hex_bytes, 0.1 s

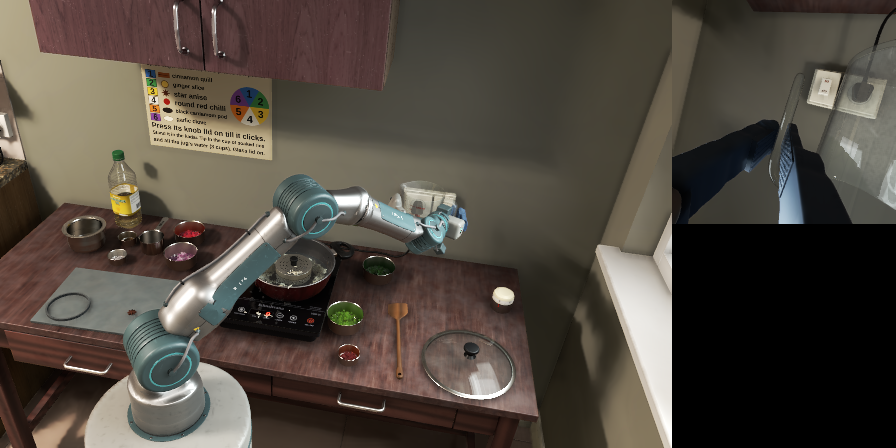R 380 834 1390, 50 21 84, -86 -3 51, 8. Base. Camera 1142, 3 54 84, 100 -5 0

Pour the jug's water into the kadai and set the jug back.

7FA7888CD8A17EF820FFF800800800
